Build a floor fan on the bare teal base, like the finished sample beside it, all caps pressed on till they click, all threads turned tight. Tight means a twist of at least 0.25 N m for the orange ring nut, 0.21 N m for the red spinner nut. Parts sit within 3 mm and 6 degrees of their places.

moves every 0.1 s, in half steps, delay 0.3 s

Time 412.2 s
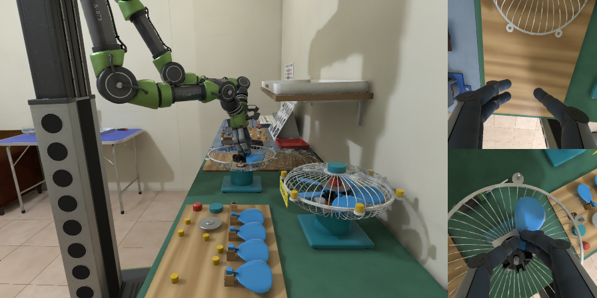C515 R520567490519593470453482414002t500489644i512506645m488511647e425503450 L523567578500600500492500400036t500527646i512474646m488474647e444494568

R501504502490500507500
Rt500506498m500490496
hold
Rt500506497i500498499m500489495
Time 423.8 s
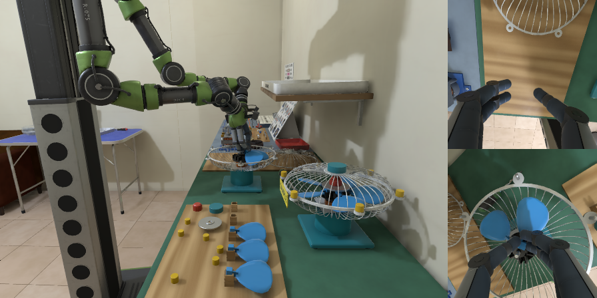C515 R520563489526597504451517414002t500489645i512505645m488512647e415504445 L522567578500600500492500400036t500527646i512474646m488474647e444494568

R495504496500502500500
R495502494499506498500
R495500494496510497500
R493498495494512496500
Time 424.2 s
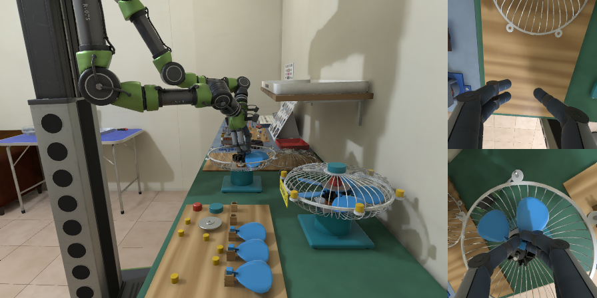C515 R520565489525597504451517415002t500489645i512505645m488512647e415504445 L523567578500600500492499400036t500527646i512474646m488474647e444494568

R495498496492510497500
R496498497492506497500
R498500501488504499500
R498502505485502501500
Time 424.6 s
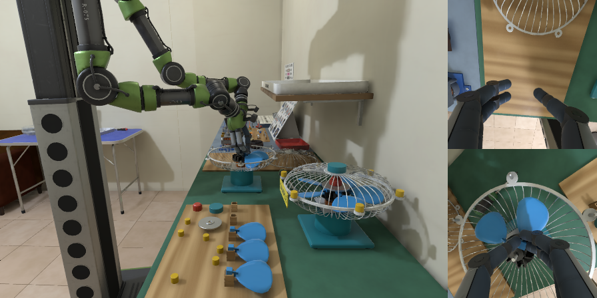C515 R519565487527596500446515417002t500489645i512505645m488512647e413504444 L522567578500600500492500400036t500527646i512474646m488474647e444494568

R499502507482500505500
R501502506479500508500
R501502506479500511500
R501502506478502514500
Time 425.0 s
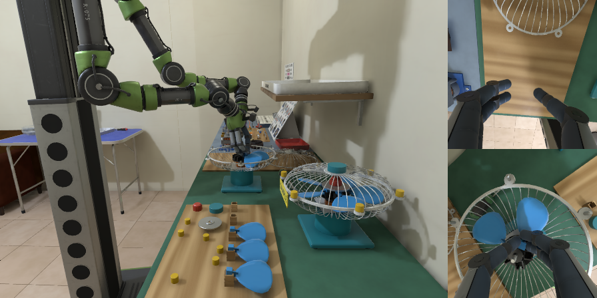C515 R519565488527596492445508417002t500489645i512505645m488511647e415504445 L522567578500600500492500400036t500527646i512474646m488474647e444494568

R502504508478502514500
R501504506480502513500
R501504506481500512500
R501504506483500511500
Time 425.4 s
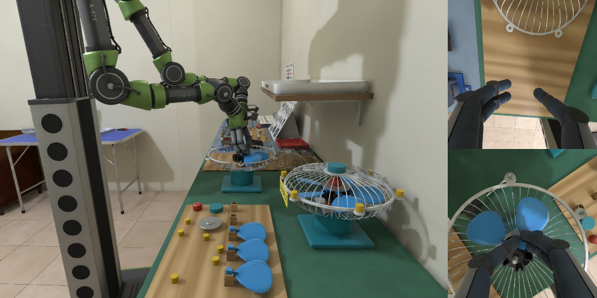C515 R519566489520596479444493417002t500489645i512505645m488512647e421503448 L523567578500600500492500400036t500527646i512474646m488474647e444494568

R500506504488500511500
R501504502493500508500
hold
hold
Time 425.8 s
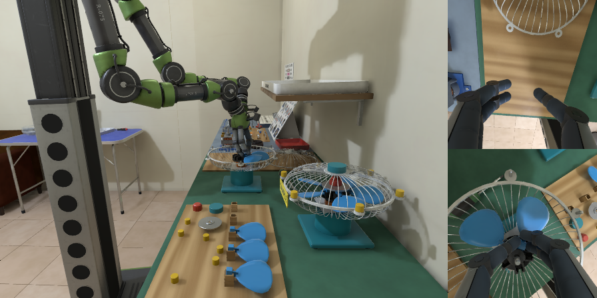C515 R520567490513594468445480419002t500489645i512505645m488512647e427503452 L522567578500600500492499400036t500527646i512474646m488474647e444494568

hold
R497498499500500500500
hold
R498498501500494500500
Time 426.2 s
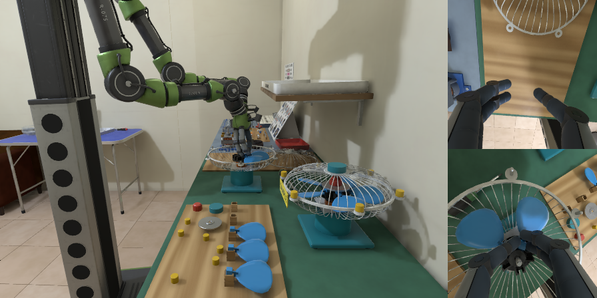C515 R520568490511594467445478419002t500489645i512505645m488512647e428502452 L522567578500600500492499400036t500527646i512474646m488474647e444494568

R501500502500482500500
R503500505500462500500
R506500508500442500500
R506498512500426500500
